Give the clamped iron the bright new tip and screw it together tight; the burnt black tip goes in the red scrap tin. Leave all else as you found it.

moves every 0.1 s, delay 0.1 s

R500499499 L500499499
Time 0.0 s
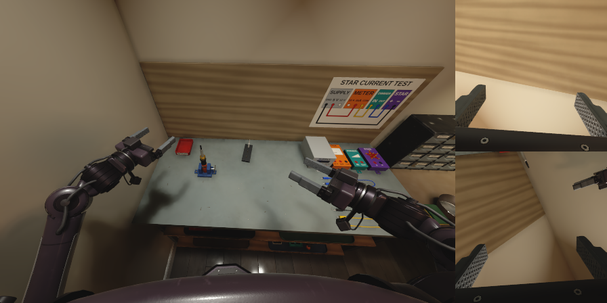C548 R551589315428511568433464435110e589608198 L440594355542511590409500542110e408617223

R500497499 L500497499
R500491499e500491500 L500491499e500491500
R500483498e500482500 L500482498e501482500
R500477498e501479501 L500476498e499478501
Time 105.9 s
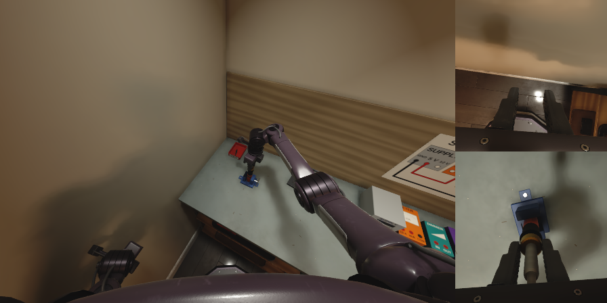C549 R533670371500600500574500567026e559597296 L406682271465592516543500590030e417598178

R500500497499552500500
R500500497500552500500
R500500497500552500500
R500500497499552501500
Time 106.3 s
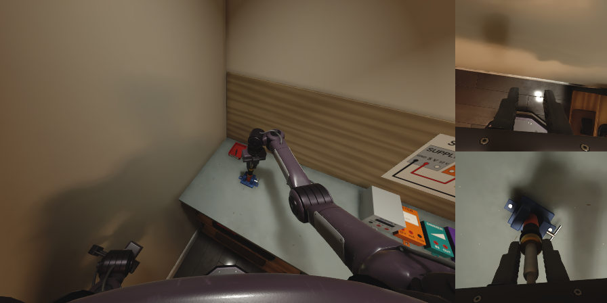C549 R533670371500600501600500494026e556603291 L406682271465592516543500590030e417598179

R500500497499552501500
R500501497500552500500
R501501497500552500500
R501501497499552501500
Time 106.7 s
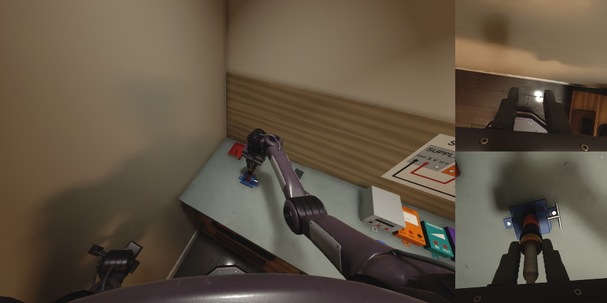C549 R533670371501600501566500425026e553608286 L406682272465592516543500590030e417598179

R501501497499552501500
R501501496500552500500
R501501496500552500500
R501501496499552500500
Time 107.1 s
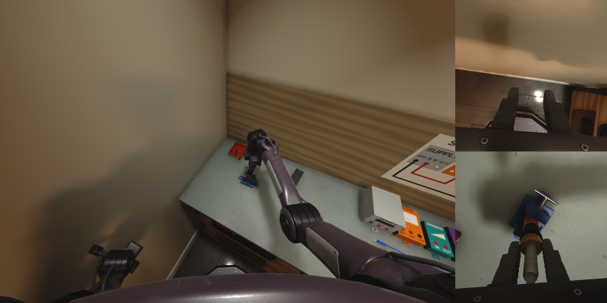C549 R533670371500600500493500400026e550611282 L406682272465592516543500590030e417598179

R501501496499552500500
R501501496500552500500
R501501496499552500500
R501501496499548500500
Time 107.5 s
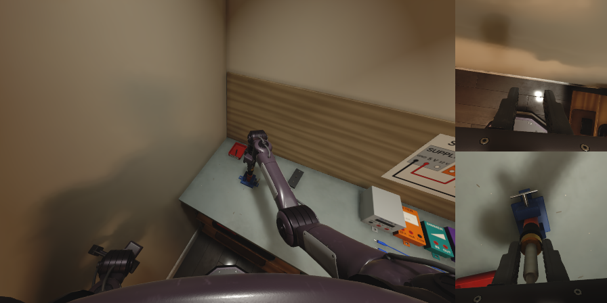C549 R533670371500600500424500435026e548611281 L406682271465592516543500590030e417598179

R501501496499530500500
hold
hold
R501501496499500500514
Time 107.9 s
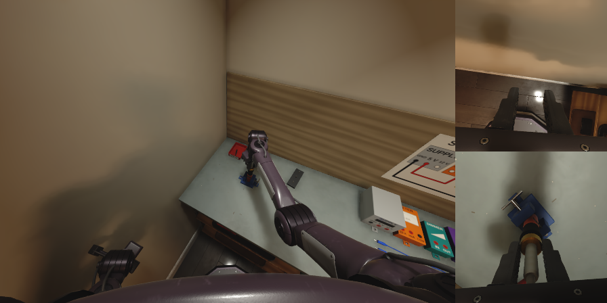C549 R533670371500600500410500457026e547611281 L406682271465592516543500590030e417598179

R501501496499499500500
R501501496499495500500
R501500497500488500500
R500499499500472501500
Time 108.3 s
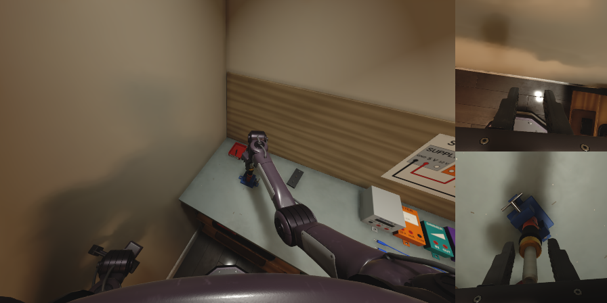C548 R533670370500600500414500449040e547611281 L406682272465592516543500590030e417598179

R501499499500457501500
R501499500500450500500
R501499499500449500500
R501499499500449501500
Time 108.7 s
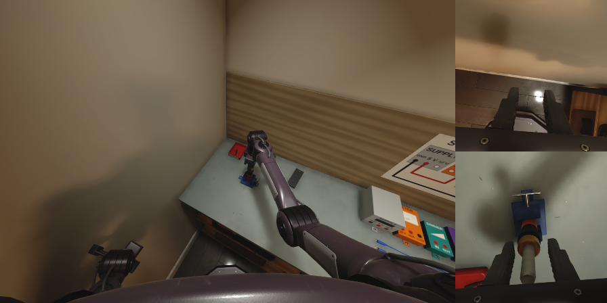C549 R533670370500600500470500405040e549611281 L406682272465592516543500590030e417598179

R501499499500449501500
R501499499500449500500e507495508
R501500499500449500500
R501500499500449501500
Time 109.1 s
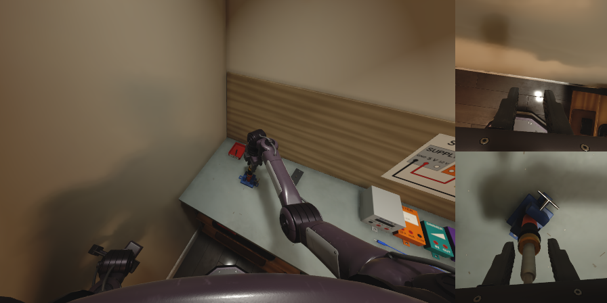C548 R533670371500600500546499411040e551610284 L406682272465592516543500590030e417598179

R501499499500449501500
R501499498500449501500e508488513
R500499498500449500500
R501499499500448500500
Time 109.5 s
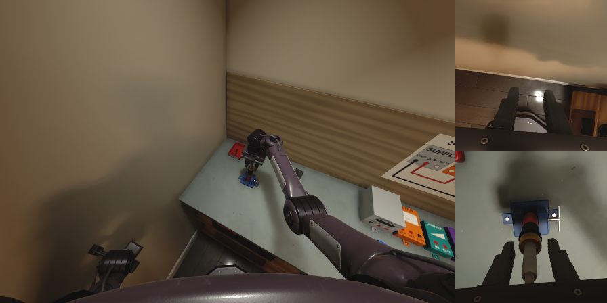C548 R533670370500600500596500470040e554606288 L406682272465592516543500590030e417598179

R501499499500448501500
R501499499500449501500
R500499499500449500500
R501499499500449500500
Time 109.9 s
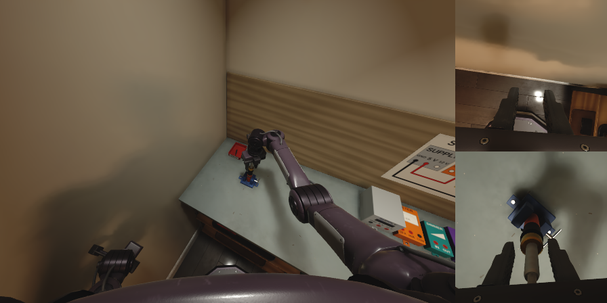C549 R532670370500600500588500548040e558600294 L406682272465592516543500590030e417598179

R501499498500449500500
R501499498500449500500
R501499499500449500500
R500498499500449501500
